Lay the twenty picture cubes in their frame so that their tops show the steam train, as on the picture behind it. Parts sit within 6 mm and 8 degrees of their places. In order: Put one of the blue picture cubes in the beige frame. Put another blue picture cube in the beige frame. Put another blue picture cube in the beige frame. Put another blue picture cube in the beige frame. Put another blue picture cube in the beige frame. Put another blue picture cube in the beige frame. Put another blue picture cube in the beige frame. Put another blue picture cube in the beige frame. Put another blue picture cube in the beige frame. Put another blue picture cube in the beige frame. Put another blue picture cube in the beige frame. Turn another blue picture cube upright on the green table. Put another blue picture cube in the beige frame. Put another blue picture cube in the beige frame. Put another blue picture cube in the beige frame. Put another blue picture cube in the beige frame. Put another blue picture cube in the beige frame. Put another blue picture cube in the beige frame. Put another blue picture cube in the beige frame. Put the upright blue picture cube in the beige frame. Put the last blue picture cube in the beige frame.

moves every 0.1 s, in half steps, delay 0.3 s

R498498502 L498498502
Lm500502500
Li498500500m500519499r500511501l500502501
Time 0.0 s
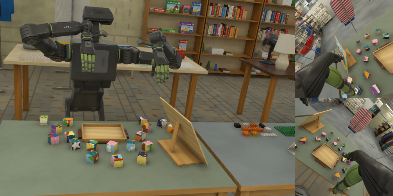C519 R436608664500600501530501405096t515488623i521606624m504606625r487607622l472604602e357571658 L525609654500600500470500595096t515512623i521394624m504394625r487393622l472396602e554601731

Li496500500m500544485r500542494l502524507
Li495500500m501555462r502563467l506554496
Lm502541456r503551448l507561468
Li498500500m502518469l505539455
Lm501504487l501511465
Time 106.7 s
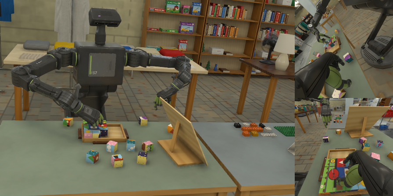C519 R458668618508581558599500487034t515513625i515580625m506544574r491540566l478539559e365620619 L544659671500600500595500532034t515487624i515420625m506456574r490460566l479461559e575608747

B553510527
B548509524
B541507521
B534506517
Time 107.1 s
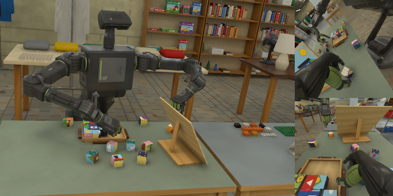C519 R483669599503581559600500496034t515513625i515580625m506544574r491540566l478539559e389619591 L564659659500600500591500541034t515487624i515420625m506456574r490460566l479461559e587608738

B525504513
B515502507
hold
hold
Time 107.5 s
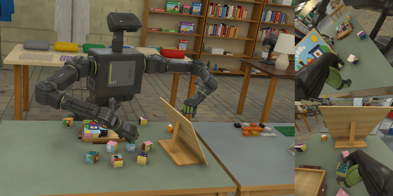C519 R499669588499581558600500501034t515513625i515580625m506544574r491540566l478539559e402619579 L577659653500600500589500546034t515487624i515420625m506456574r490460566l479461559e593608734

hold
hold
hold
hold
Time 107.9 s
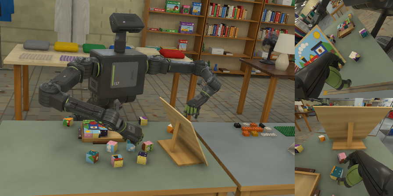C519 R502668586499581558600500502034t515513625i515580625m506544574r491540566l478539559e406619575 L579659652500600500588500547034t515487624i515420625m506456574r490460566l479461559e595608733

hold
hold
hold
hold
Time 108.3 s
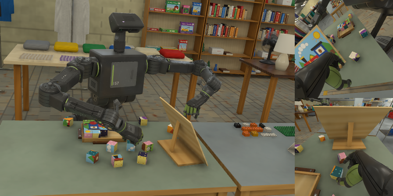C519 R502669585499581558600500502034t515513625i515580625m506544574r491540566l478539559e406620575 L580659651500600500588500547034t515487624i515420625m506456574r490460566l479461559e595608732

hold
hold
hold
hold
hold
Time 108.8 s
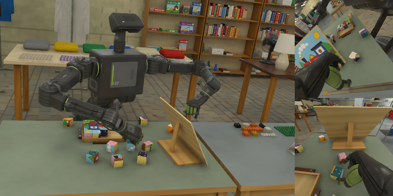C519 R502668586499581558600500502034t515513625i515580625m506544574r491540566l478539559e406620575 L580659651500600500588500547034t515487624i515420625m506456574r490460566l479461559e595608732

R498498498
R498496496500498500500
R498496494
R500498494
R498514504502498500500
R498530514t500505500i500495500
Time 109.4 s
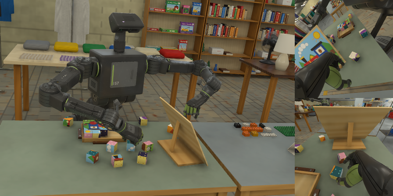C519 R502668585498581558600500503034t515513625i515580625m506544574r491540566l478539559e407620575 L580659651500600500588500547034t515487624i515420625m506456574r490460566l479461559e595608732

R498540518500500500500
R498542514t500505500i500495500
R498532508t500505500i500495500
R498518502i500495500
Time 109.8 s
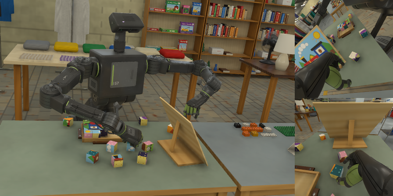C519 R502674587498581559600500504029t515516625i515577625m506544574r491540566l478539559e407622575 L580659651500600500588500547034t515487624i515420625m506456574r490460566l479461559e595608732

R498508502t500505500i500495500
Rt499502499i500498499
Rt500503499i501497499m500500499r500500499l501500499
R498496500498500500500m500500498r499500498l501500498
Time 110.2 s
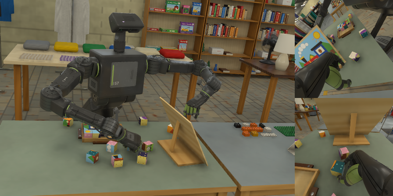C519 R502679587498581559600500504023t515520625i515573626m506544574r491540566l478539559e408625576 L580659651500600500588500547034t515487624i515420625m506456574r490460566l479461559e595608732

R498492504486500500500t500504500i500496500m500500497r500500497
R498484508470500499500l500500498
R498478514452500499500e480450496
R498474518440500497500e482440496
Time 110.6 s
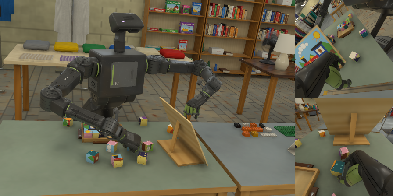C519 R502679588498583556600500504023t515520624i515572625m506544572r490540564l479539558e407624576 L580659651500600500588500547034t515487624i515420625m506456574r490460566l479461559e595608732

R498476520436500497500e488442496
R498484522438498497500e504460496
R498492520442498497500e510484496
R500496516448500497500e514502494
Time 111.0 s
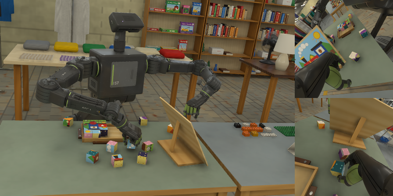C519 R501675590499598518600501503023t515520625i515572626m506544571r491540563l479539556e404612575 L579659651500600500588500547034t515487624i515420625m506456574r490460566l479461559e595608732

R500500520464502497500e518512494
R499500532482500498500
R497504536504500500500
R495508530524500500500
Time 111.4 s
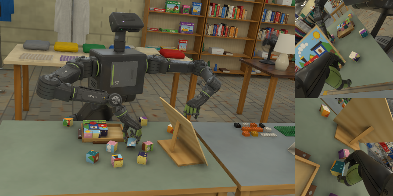C519 R501675592500599484600500504023t515520625i515572626m506544571r491540563l479539556e405611574 L580659651500600500588500547034t515487624i515420625m506456574r490460566l479461559e595608732

R496508518538500503500
R498504504546500503500
R500494498538500501500
R498484498
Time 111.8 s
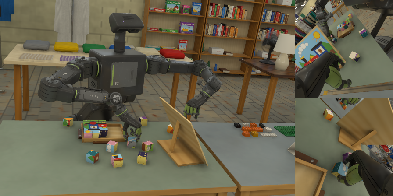C519 R501676600500600495600501504023t515520625i515572626m506544571r491540563l479539556e406613574 L580659651500600500588500547034t515487624i515420625m506456574r490460566l479461559e595608732

R498470500
R498456500
R498448494
R496446484496500500500t502504499m500500499r499501499e492468502 Le500500500
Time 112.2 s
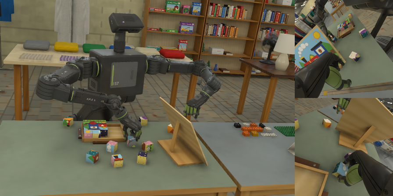C519 R501673600499599512600500504023t515520625i515572626m506544571r491540563l479539556e404610574 L580659651500600500588500547034t515487624i515420625m506456574r490460566l479461559e595608732

R495452468492500500500
R493464454486500500500
R493482446484500500500
R491496444484500500500
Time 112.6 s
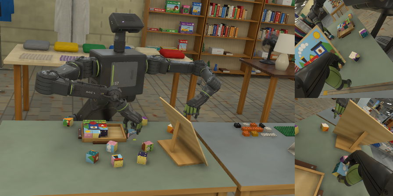C519 R501662596499600509600500504023t516521625i515572626m506544570r490541562l479539556e403604575 L580659651500600500588500547034t515487624i515420625m506456574r490460566l479461559e595608732

R493504452486500500500t499504499
R495506468490500500500
R496504482494500498500
R496502492
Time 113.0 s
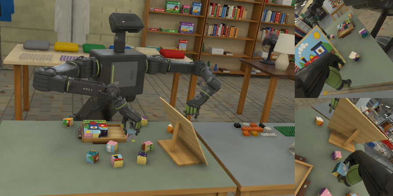C519 R500661584500600498600501504023t516521624i515572626m506544570r490541562l479539556e400604575 L580659651500600500588500547034t515487624i515420625m506456574r490460566l479461559e595608732

R498500498
hold
hold
hold
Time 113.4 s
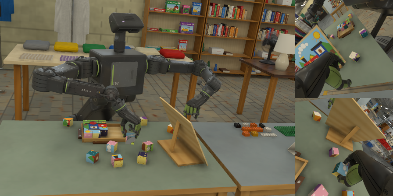C519 R499662581500600495600500504022t515521624i515572626m506544570r490541562l479539556e400604576 L580659651500600500588500547034t515487624i515420625m506456574r490460566l479461559e595608732

hold
hold
R496498500
hold
R496498500
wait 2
R496516502504498500500t500504500i501495499
